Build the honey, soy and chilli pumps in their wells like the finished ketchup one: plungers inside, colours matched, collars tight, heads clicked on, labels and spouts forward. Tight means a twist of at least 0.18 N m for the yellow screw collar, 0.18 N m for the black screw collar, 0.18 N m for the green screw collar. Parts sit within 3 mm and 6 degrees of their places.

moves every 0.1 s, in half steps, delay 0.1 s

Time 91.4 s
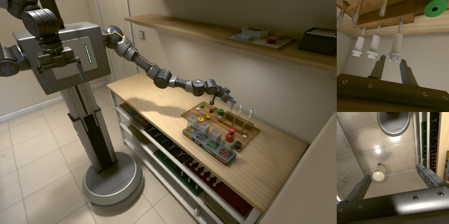C538 R398579400500600500575500566110e338483386 L606664491581557512486500599036e487626504

L500500500
hold
hold
L500490500
L500470500
L500452500
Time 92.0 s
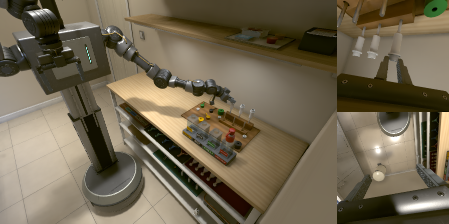C538 R398579400500600500575500566110e338483386 L606663491581557512486500599021e487627504

L500444500
L500444500498500500500
L500444500494502497500
L495444493485504493500
L485438487473508488500
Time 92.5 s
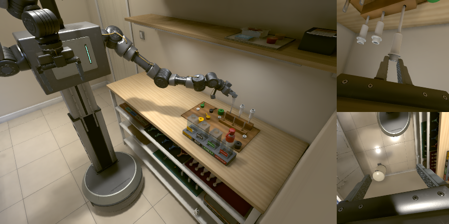C538 R398579400500600500575500566110e338483386 L606651490581557510486502599021e488626505

L468428479463512485500
L448416473461514485500e451548492
L431414468467516485500
L419418463475516488500
L411426460483516492500
